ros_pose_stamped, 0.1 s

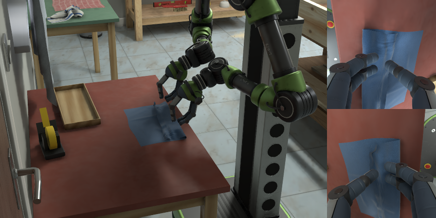R 280 -90 821, 43 -1 -90, -90 0 -43, 9, tips 0 -14 145, 12 13 147, -12 13 147. L 283 107 820, 42 1 -91, 91 0 42, 11, tips 0 14 146, 12 -13 147, -12 -13 147. Base. Camera 704 1566 1650, -22 -86 -46, -97 25 -1
right_pose: {position: {x: 0.2803, y: -0.0898, z: 0.8210}, orientation: {x: -0.690, y: 0.690, z: -0.158, w: 0.153}}
right_gripper: {position: 0.0094}
right_thumb: {thumb_x: 0.0000, thumb_y: -0.0136, thumb_z: 0.1452}
right_index: {index_x: 0.0115, index_y: 0.0130, index_z: 0.1468}
right_middle: {middle_x: -0.0115, middle_y: 0.0130, middle_z: 0.1469}
left_pose: {position: {x: 0.2828, y: 0.1071, z: 0.8203}, orientation: {x: 0.689, y: 0.692, z: 0.156, w: 0.150}}
left_gripper: {position: 0.0105}
left_thumb: {thumb_x: 0.0000, thumb_y: 0.0143, thumb_z: 0.1457}
left_index: {index_x: 0.0115, index_y: -0.0134, index_z: 0.1469}
left_middle: {middle_x: -0.0115, middle_y: -0.0132, middle_z: 0.1471}
base: {forward: 0.0000, left: 0.0000, turn_left: 0.000}

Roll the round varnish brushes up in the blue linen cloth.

right_pose: {position: {x: 0.2744, y: -0.0795, z: 0.8148}, orientation: {x: -0.670, y: 0.671, z: -0.225, w: 0.223}}
right_gripper: {position: 0.0096}
right_thumb: {thumb_x: 0.0000, thumb_y: -0.0138, thumb_z: 0.1457}
right_index: {index_x: 0.0115, index_y: 0.0132, index_z: 0.1470}
right_middle: {middle_x: -0.0115, middle_y: 0.0127, middle_z: 0.1472}
left_pose: {position: {x: 0.2773, y: 0.0952, z: 0.8152}, orientation: {x: 0.671, y: 0.670, z: 0.226, w: 0.224}}
left_gripper: {position: 0.0104}
left_thumb: {thumb_x: 0.0000, thumb_y: 0.0147, thumb_z: 0.1449}
left_index: {index_x: 0.0115, index_y: -0.0139, index_z: 0.1467}
left_middle: {middle_x: -0.0115, middle_y: -0.0136, middle_z: 0.1469}
base: {forward: -0.0001, left: 0.0000, turn_left: 0.000}
